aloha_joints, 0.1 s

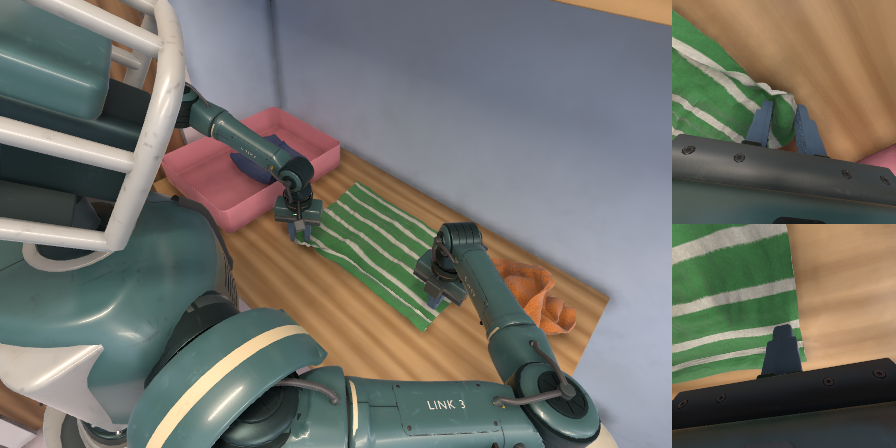R joints 76 44 -90 93 -101 81 50, 487 -220 793, 1 0 -100, 0 -100 0, 0. L joints 87 36 -110 105 -99 71 -71, 418 143 774, -1 2 -100, -61 79 2, 26. Torso joints 334. Base. Camera 29 -351 1475, 50 47 -72, 70 -72 2
[1.519, 0.633, -1.920, 1.841, -1.719, 1.240, -1.242, 0.24, 1.324, 0.776, -1.563, 1.624, -1.761, 1.411, 0.865, 0.00, 0.334, 0.000, 0.000, 0.000]

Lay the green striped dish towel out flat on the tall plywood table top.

[1.516, 0.641, -1.924, 1.846, -1.723, 1.238, -1.243, 0.26, 1.324, 0.775, -1.563, 1.623, -1.761, 1.412, 0.865, 0.00, 0.333, 0.000, 0.000, 0.000]
